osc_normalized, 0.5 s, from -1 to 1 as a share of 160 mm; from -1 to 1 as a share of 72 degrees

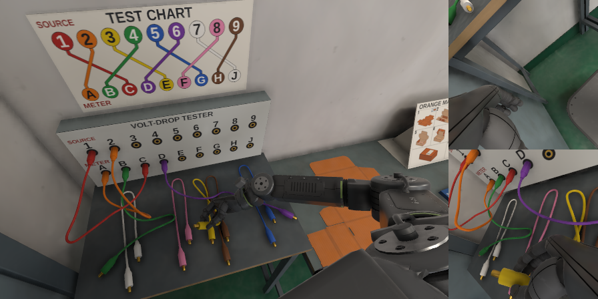R 384 -104 973, -41 88 -24, 81 23 -54, 14, tips 11 26 104, 20 52 105, 6 53 105, -8 36 47, -19 35 43. L 123 222 793, -34 7 -94, -94 4 34, 81, tips 13 10 103, 18 -89 104, 3 -90 105, -11 -90 102, -24 -88 86. Base. Head -26 47. Camera 123 -36 1573, 61 -30 -73, -43 -90 0

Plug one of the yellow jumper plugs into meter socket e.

[0.173, -0.071, 0.106, 0.089, 0.293, -0.317, 0.99, 0.006, 0.003, 0.000, -0.003, 0.006, 0.005, 0.000, 0.000, 0.000, 0.000, 0.000, 0.000, 0.000, 0.000, 0.000, -0.002, -0.002, 0.001, 0.000, 0.000, 0.000, -1.00, 0.000, 0.000, 0.000, 0.000, 0.000, 0.000, 0.000, 0.000, 0.000, 0.000, 0.000, 0.000, 0.000, 0.000, 0.000, 0.000, 0.000, 0.000, 0.000, 0.000]
